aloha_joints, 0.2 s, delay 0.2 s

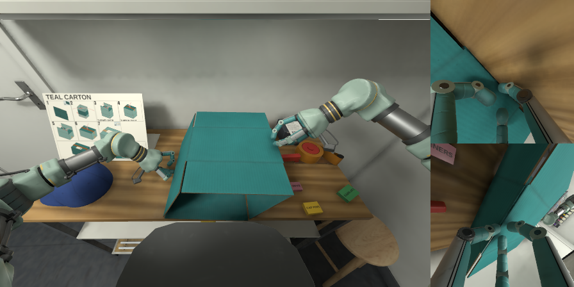R joints 72 59 -61 99 -89 90 101, 488 -213 1007, 2 70 -71, 2 71 70, 17, tips 0 -12 144, 16 9 147, -16 9 147. L joints 57 53 -70 99 -106 69 103, 499 189 812, 11 -56 -82, 10 83 -55, 10, tips 0 0 146, 17 -10 109, -17 -10 109. Torso joints 338. Base. Head 0 45. Camera 106 1 1376, 71 0 -71, 0 -100 0
[0.990, 0.920, -1.219, 1.725, -1.854, 1.199, 1.802, 0.07, 0.000, 0.000, 0.146, 0.017, -0.010, 0.109, -0.017, -0.010, 0.109, 1.255, 1.030, -1.064, 1.725, -1.562, 1.578, 1.769, 0.12, 0.000, -0.012, 0.144, 0.016, 0.009, 0.147, -0.016, 0.009, 0.147, 0.338, 0.000, 0.000, 0.000, 0.001, 0.782]

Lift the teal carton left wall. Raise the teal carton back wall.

[0.989, 0.844, -1.232, 1.778, -1.946, 1.180, 1.960, 0.09, 0.000, -0.004, 0.144, 0.016, -0.010, 0.109, -0.017, -0.010, 0.109, 1.278, 1.011, -1.061, 1.716, -1.558, 1.596, 1.776, 0.17, 0.000, -0.024, 0.149, 0.016, 0.009, 0.147, -0.016, 0.009, 0.147, 0.338, 0.000, 0.000, 0.001, 0.002, 0.781]
